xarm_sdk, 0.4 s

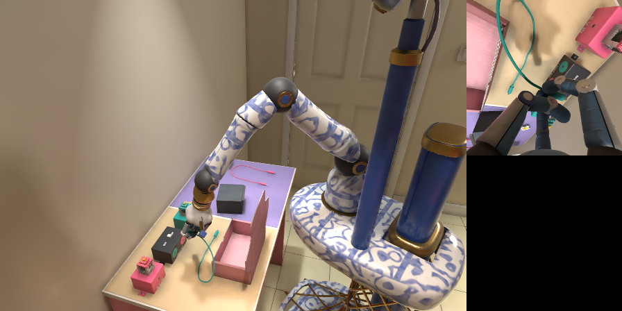R 398 408 126, 25 12 -96, 87 41 27, 14, tips 0 28 102, 9 0 131, -8 0 131. Base. Camera -244 846 892, 61 -61 -51, -73 -69 -4
arm.set_servo_cartesian([397.7, 408.4, 126.4, 164.2, -0.2, 115.1])
arm.set_gripper_position(82)
arm.move_thumb(0.0, 28.1, 101.9)
arm.move_index(8.7, 0.5, 131.3)
arm.move_middle(-7.8, 0.0, 131.3)
base.move(0.0, 0.0, 0.0)

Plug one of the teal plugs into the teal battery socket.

arm.set_servo_cartesian([393.8, 421.4, 79.4, 171.0, -0.2, 115.8])
arm.set_gripper_position(0)
arm.move_thumb(0.0, 28.6, 102.4)
arm.move_index(-3.7, -1.1, 123.2)
arm.move_middle(5.0, -1.0, 122.9)
base.move(-0.1, -0.2, 0.0)
